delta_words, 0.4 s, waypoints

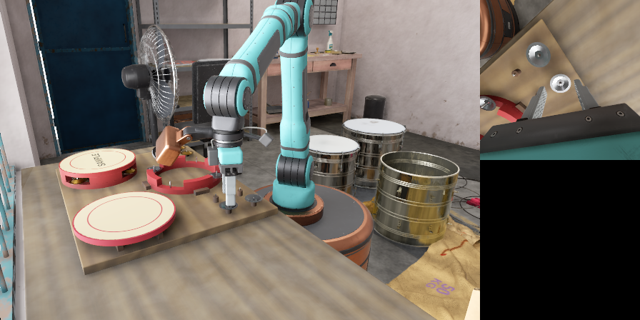R -27 357 728, 0 100 -1, 16 0 -99, 54. Camera 424, 0 35 94, 100 0 0

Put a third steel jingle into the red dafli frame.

R left 1 down 25 near 2 tipaway 1 tipright 1
